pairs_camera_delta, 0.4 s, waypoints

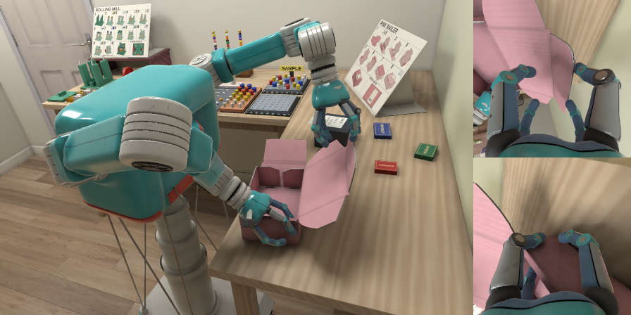R 114 173 790, 78 61 13, -38 29 88, 31, tips 0 -23 123, 22 0 123, 0 22 123, -22 0 123. L 235 -48 778, 29 94 19, 89 -34 31, 76, tips 0 49 123, 41 0 123, 0 -41 123, -42 0 122. Base. Camera 609, -11 -84 -52

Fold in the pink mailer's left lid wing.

R: position x=+4 y=+12 z=+3 rotation rx=-1.7 ry=+3.2 rz=-1.6 grip=-16 index index_x=+0 index_y=+0 index_z=+0 middle middle_x=+0 middle_y=-9 middle_z=-3 ring ring_x=+0 ring_y=+0 ring_z=+0 | L: position x=-13 y=-44 z=+44 rotation rx=-7.9 ry=+2.6 rz=+0.3 grip=+2 thumb thumb_x=+0 thumb_y=-3 thumb_z=+0 index index_x=+5 index_y=+0 index_z=+0 middle middle_x=+0 middle_y=-5 middle_z=+0 ring ring_x=-4 ring_y=+0 ring_z=+1 | base forward=+0 left=+0 turn_left=+0.0
